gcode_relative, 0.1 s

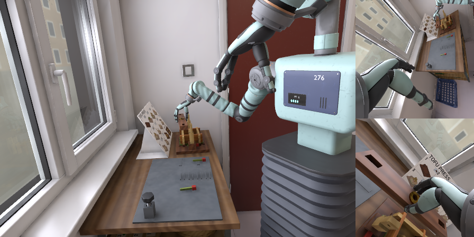R 237 -645 210, 1 0 -100, 91 -42 1, 39, tips 11 18 106, 20 69 108, 2 70 111. L 479 138 494, 0 0 -100, -34 94 0, 81, tips 13 10 103, 18 -89 104, 3 -90 105. Base. Camera 772 461 557, -40 -88 -27, -90 43 -8

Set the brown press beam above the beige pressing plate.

T1 G91 G1 X-18.9 Y-17.2 Z0.9 A0.2 B-0.1 C0.2 S23.9
